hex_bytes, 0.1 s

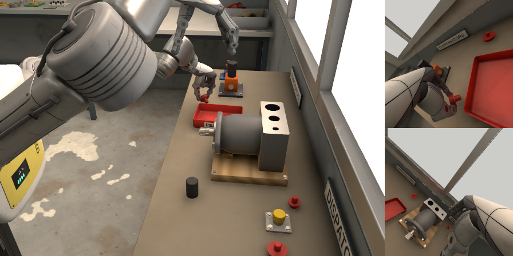R 20 241 726, 0 100 0, 100 0 4, 104, tips 9 -10 133, 25 112 135, 7 113 135, -11 113 131. L 34 547 1100, -7 99 11, -80 1 -59, 12, tips 15 -31 134, 16 -71 135, 7 -48 70, -11 -46 63. Base. Camera 595, -1 53 85, 100 1 0

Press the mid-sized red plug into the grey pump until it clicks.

8008008008008008000008008008008008008008008008008008008008087D87F88138AD796FFF800800800800800800800800800800800800800800800
